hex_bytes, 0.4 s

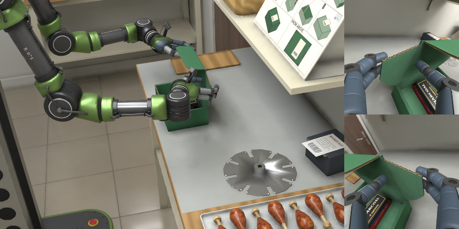R 57 822 1459, 65 28 71, 69 19 -70, 52, tips 0 -35 146, 12 34 147, -12 34 147. L 1 822 1712, 88 28 -38, -34 -19 -92, 51, tips 0 35 146, 12 -34 146, -12 -34 146. Base. Camera 996, -4 54 84, 100 7 0

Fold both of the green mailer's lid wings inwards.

7D176983A4E58067FD9608008008008008008008008008007CD879834B077F07FC973800800800800800800800800800800800800
